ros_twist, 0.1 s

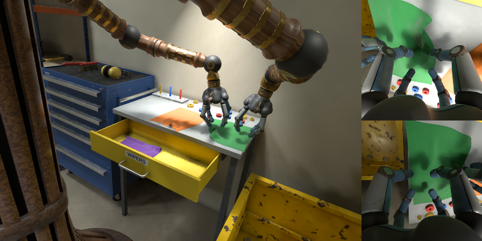R 763 -235 908, -7 21 -97, 43 89 16, 66, tips 0 -43 179, 43 0 179, 0 43 179, -42 0 179. L 714 -99 908, 10 -20 -97, -94 29 -16, 66, tips 0 43 178, 43 0 179, 0 -42 178, -43 0 178. Base. Camera -140 -637 1342, 67 62 -41, 70 -71 8

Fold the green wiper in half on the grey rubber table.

right_twist: {linear: {x: -0.007, y: 0.019, z: -0.047}, angular: {x: 0.00, y: 0.00, z: 0.00}}
right_gripper: {position: 0.066}
right_thumb: {thumb_x: 0.000, thumb_y: 0.000, thumb_z: 0.000}
right_index: {index_x: 0.000, index_y: 0.000, index_z: 0.000}
right_middle: {middle_x: 0.000, middle_y: 0.000, middle_z: 0.000}
right_ring: {ring_x: 0.000, ring_y: 0.000, ring_z: 0.000}
left_twist: {linear: {x: 0.012, y: -0.017, z: -0.055}, angular: {x: 0.00, y: 0.00, z: 0.00}}
left_gripper: {position: 0.066}
left_thumb: {thumb_x: 0.000, thumb_y: 0.000, thumb_z: 0.000}
left_index: {index_x: 0.000, index_y: 0.000, index_z: 0.000}
left_middle: {middle_x: 0.000, middle_y: 0.000, middle_z: 0.000}
left_ring: {ring_x: 0.000, ring_y: 0.000, ring_z: 0.000}
cmd_vel: {linear: {x: 0.000, y: 0.000}, angular: {z: 0.00}}
